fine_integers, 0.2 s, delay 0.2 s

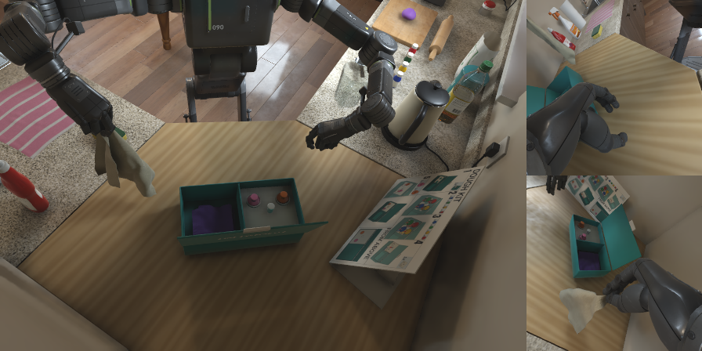R 500 -366 345, 0 0 -100, 64 76 0, 0, tips 16 42 125, 27 49 125, 8 52 127, -10 43 56, -22 42 51. L 460 237 123, 0 0 -100, 26 97 0, 46, tips 15 -16 124, 24 -77 125, 6 -77 125, -10 -40 66, -21 -39 60. Base. Camera 1045 -199 988, -49 22 -85, 22 97 12
49972,-36593,34498,-10776,-29501,2,0,1607,4209,12481,2696,4860,12517,788,5198,12654,-991,4273,5595,-2186,4179,5060,45965,23746,12317,4034,31113,13,4578,1471,-1634,12425,2387,-7718,12504,625,-7706,12487,-976,-4028,6610,-2148,-3923,5962,0,0,0

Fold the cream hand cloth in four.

47044,-34644,36965,-10079,-29710,20,0,1824,7131,11036,1903,3493,11878,432,3589,11724,-1020,4225,5616,-2137,4150,5074,45966,23734,12319,4033,31108,-10,4550,1487,-1687,12417,2384,-7724,12501,621,-7712,12484,-950,-3956,6549,-2177,-3950,5905,-13,-3,0
